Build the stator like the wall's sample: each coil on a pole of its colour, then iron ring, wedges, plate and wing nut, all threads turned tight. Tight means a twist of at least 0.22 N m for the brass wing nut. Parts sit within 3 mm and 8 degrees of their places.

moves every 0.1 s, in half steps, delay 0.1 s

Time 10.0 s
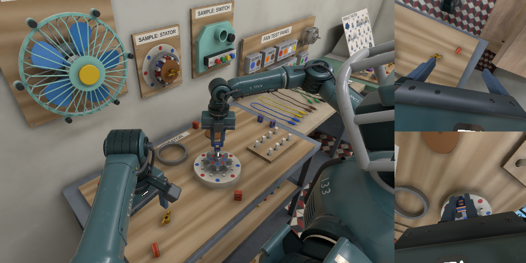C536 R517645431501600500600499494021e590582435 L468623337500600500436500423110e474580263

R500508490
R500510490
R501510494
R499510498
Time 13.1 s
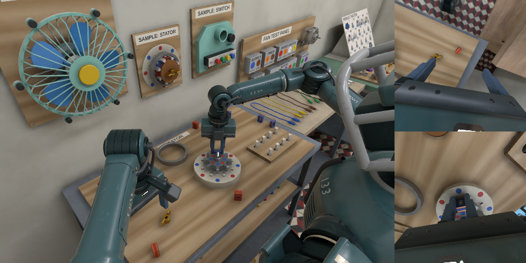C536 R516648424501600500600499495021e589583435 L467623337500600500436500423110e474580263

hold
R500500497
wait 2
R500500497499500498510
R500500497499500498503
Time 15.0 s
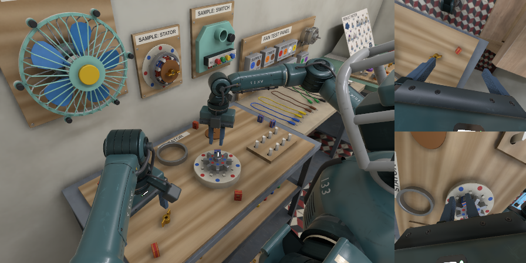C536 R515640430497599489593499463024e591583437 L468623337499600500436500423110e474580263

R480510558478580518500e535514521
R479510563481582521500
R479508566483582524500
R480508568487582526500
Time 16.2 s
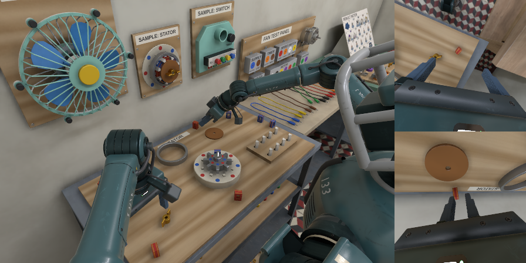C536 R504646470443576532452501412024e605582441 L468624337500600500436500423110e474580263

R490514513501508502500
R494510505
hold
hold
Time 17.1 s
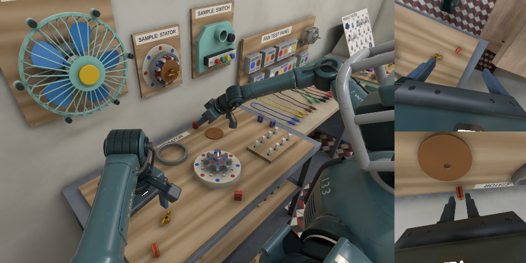C536 R500650474444575536446500416024e601584441 L468623337499600500436500423110e474580263

R480528514
R483524511
R488516507
R494508505
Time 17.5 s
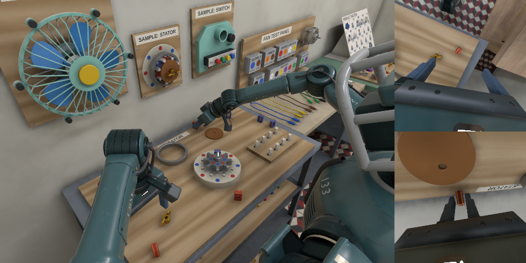C536 R497654476444575536446500416024e597589441 L467623337499600500436500423110e474580263

hold
hold
R502500499500500500476
hold
hold
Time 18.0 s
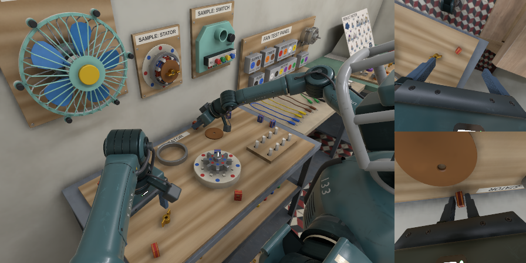C536 R497655476444575536446500416015e597589441 L467623337500600500436500423110e474580263

hold
hold
hold
R505490496
R512482490
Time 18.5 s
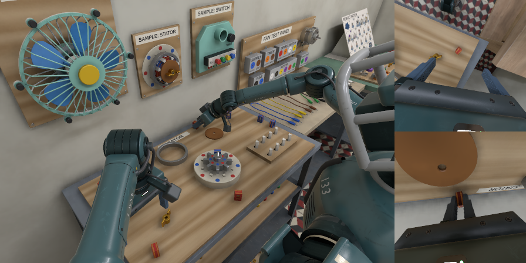C536 R498654476444575536446500416014e597588441 L467623337500600500436500423110e474580263

R520472481500496500500
R526470469500492500500
R524476447500480500500
R519488425499466498500
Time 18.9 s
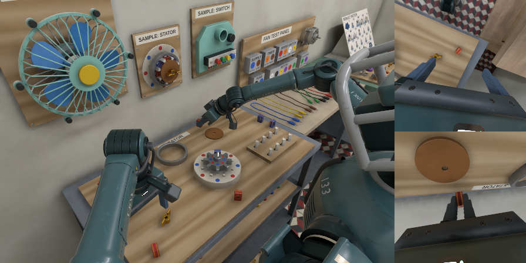C536 R502648468441575532453500412014e605583442 L468623337500600500436500423110e474580263

R518494405499456498500e542490507
R519496397498450501500e539496507
R518502408498456501500
R513508427500466500500
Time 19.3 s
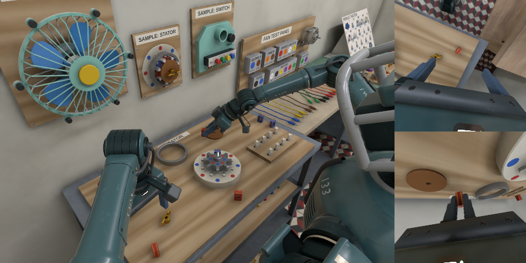C536 R507647447434575510485500401014e613582444 L468623337500600500436500423110e474581263

R508522455499478498500
R504530476
R502530490498496501500
R502522499
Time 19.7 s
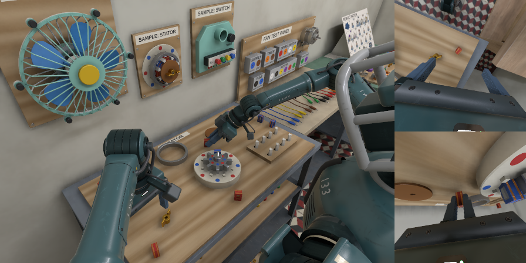C536 R508653441434575502496499400014e614585445 L467623337500600500436500423110e474581263

R501512502500500500500
hold
hold
hold
R500500500500500500518
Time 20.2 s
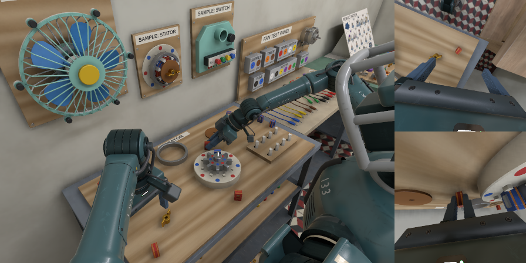C536 R508655441434575502496499400014e614586445 L467623337499600500436500423110e474581263

hold
hold
hold
hold
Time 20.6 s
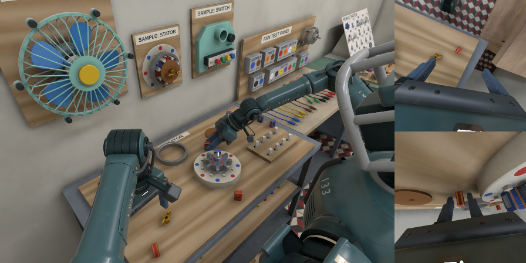C536 R508655441434575502496499400032e614586445 L467623337500600500436500423110e474581263

hold
R506492501
R516482500
R526470500500496497500
R527464499501488494500
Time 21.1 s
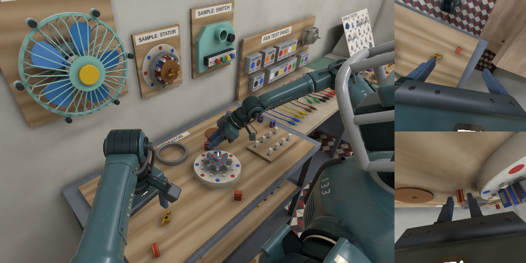C536 R512650441435576501498499400032e618585445 L468623337500600500436500423110e474581263

R517472499501476489500
R506486498502462480500
R497496500506442472500
R492496499510426468500
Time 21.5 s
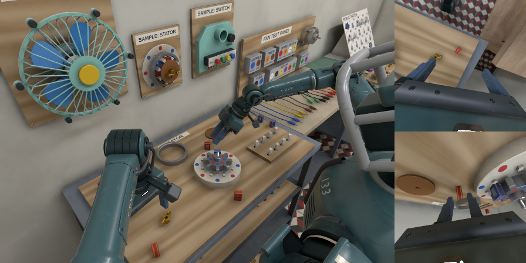C536 R513647441448584486526500403032e615588445 L468623337499600500436500423110e474581263

R490496498516418466500
R490496500523414468500
R489496506529414472500e396490458
R490494510532414476500e405486453
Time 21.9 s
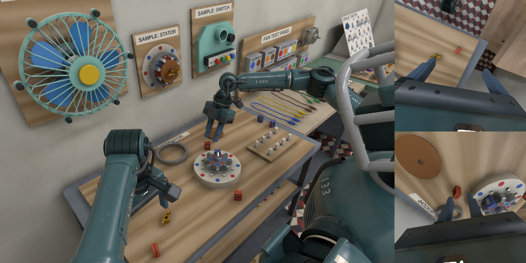C536 R511645441483596477579499438032e593589439 L467623337499600500436500423110e474580263

R490492513535420482500e426488457
R489494514531430488500e450490463
R490496513523446494500
R492502509516464497500
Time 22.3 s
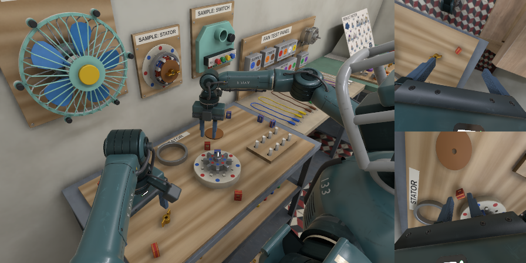C536 R509644444501600495599498486032e581587431 L467623337499600500436500423110e474580263

R497510505510480500500
R498516501506492501500
R500512500
hold
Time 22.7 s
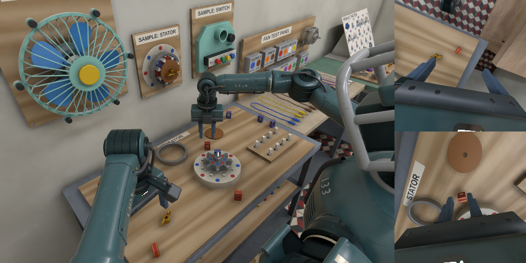C536 R508646444502600500600498496032e581587431 L467623337499600500436500423110e474580263

R500502500
hold
R500500500
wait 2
R502506499500498500500
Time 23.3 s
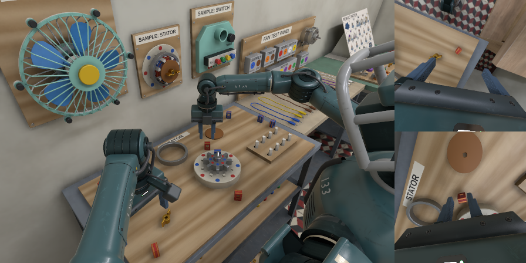C536 R508646444502600500600498496032e581588431 L467623337500600500436500423110e474580263

R502516499
R502530499500498500500
R502536499500498500500
R502530499
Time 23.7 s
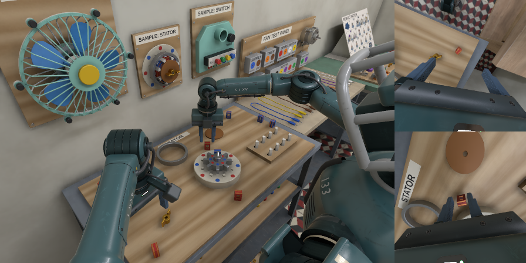C536 R508652444502600500600498497032e581590432 L467623337500600500436500423110e474580263

R502520499
R500512500
R500504500
hold
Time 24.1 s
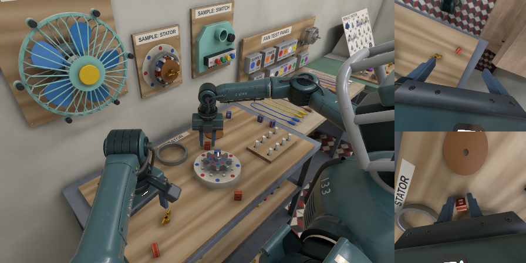C536 R509655444502600500600498498032e581591433 L467623337500600500436500423110e474580263

hold
R500498500500500500468
hold
hold
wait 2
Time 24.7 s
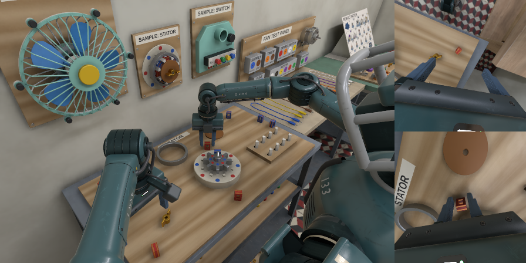C536 R509655444502600500600498498025e581591433 L467623337500600500436500423110e474580263

hold
hold
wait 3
R500490500
R500478500500498500500
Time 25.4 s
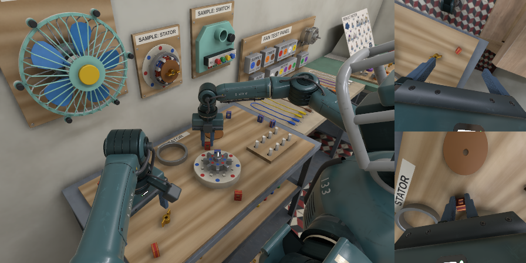C536 R509654444502600500600498498021e581591432 L467623337500600500436500423110e474580263

R497464497500494500500
R497456490498490501500
R494462477500476500500
R490474462500458500500
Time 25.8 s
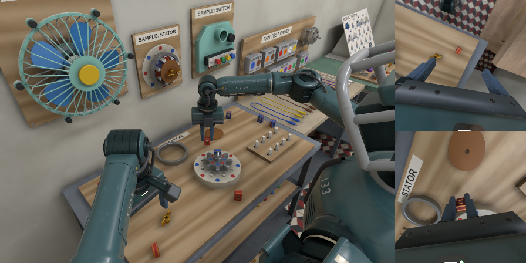C536 R508646441501600500600499508021e581587431 L468623337499600500436500423110e474580263

R486478444500442500500
R484478439500432500500
R486484444500438500500
R488494453499450498500e486494486
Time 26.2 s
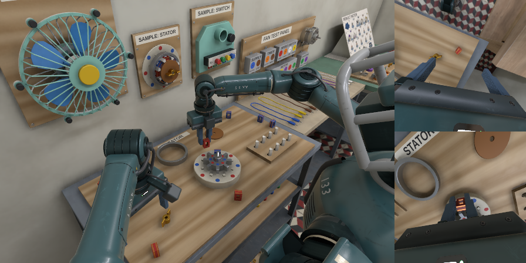C536 R505641429502600500585498552021e578585429 L467623337500600500436500423110e474580263

R493512469499468498500e491500492
R496528483498480501500e496510501
R499532493
R499526498500498500500
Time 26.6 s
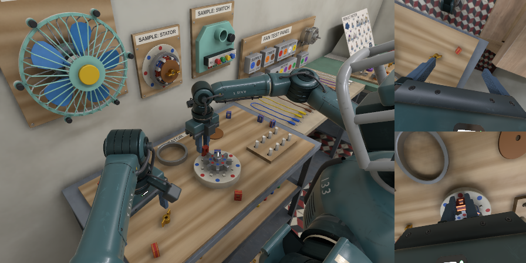C536 R503646424502600500575499567021e577587428 L467623337499600500436500423110e474580263

R500514500
hold
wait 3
R502502499
R503500497
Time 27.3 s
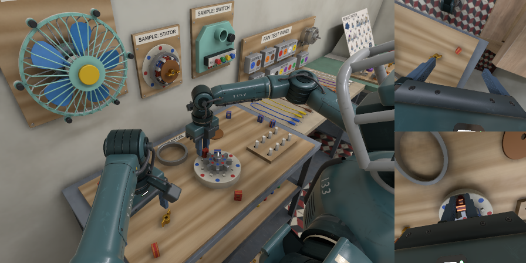C536 R503647424502600500574499567021e577587428 L468623337500600500436500423110e474580263

R506500495500502500500
R508500494
R507500492
R507500492
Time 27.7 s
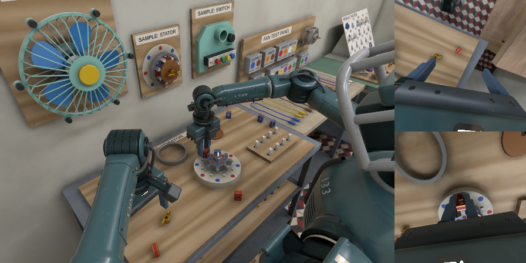C536 R505647423502600500575499566021e578587429 L468623337500600500436500423110e474580263

R507500492
R507500492
R508500494
R508500494
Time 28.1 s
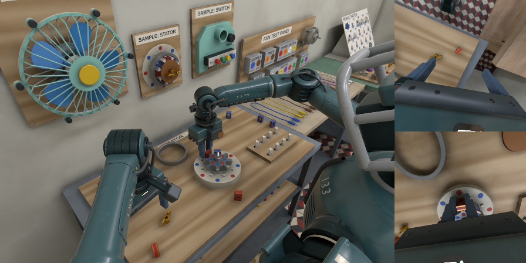C536 R506647421502600500575499566021e579586430 L467623337500600500436500423110e474580263

R507500492
R505500493
hold
hold
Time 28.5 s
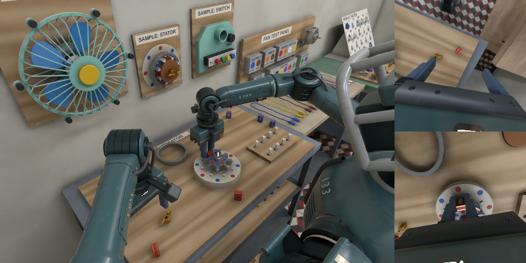C536 R507647420501600500575499566021e580586430 L467623337500600500436500423110e474580263

R502500499
hold
hold
R502500499500500500510
R502500499500500500503
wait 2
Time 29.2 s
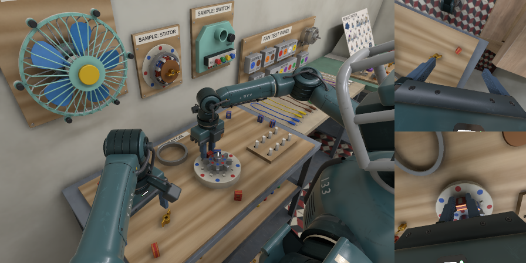C536 R507647420501600501575499566024e580586430 L468623337499600500436500423110e474580263

hold
hold
R500490500
R500478500
R501466504
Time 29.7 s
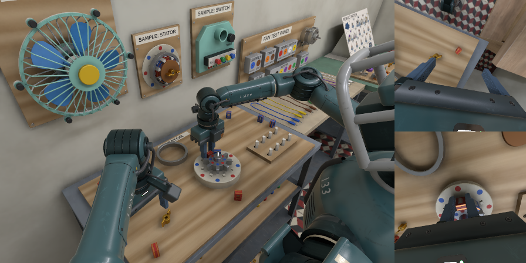C536 R507646420501600500575499566024e580585430 L467623337500600500436500423110e474580263

R502462512501504502500
R508474529504512502500
R517490550507518505500
R526502574509526505500
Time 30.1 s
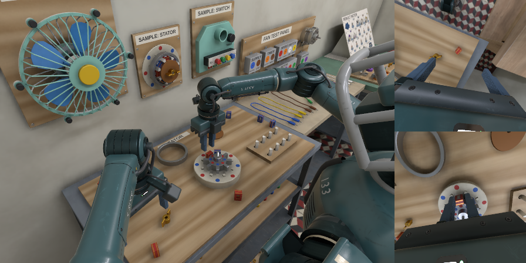C536 R509639425500600503579498561024e584582432 L467623337500600500436500423110e474580263

R533506592512536508500
R536508602515540509500e544492523
R536506605515540506500
R537506606517540505500
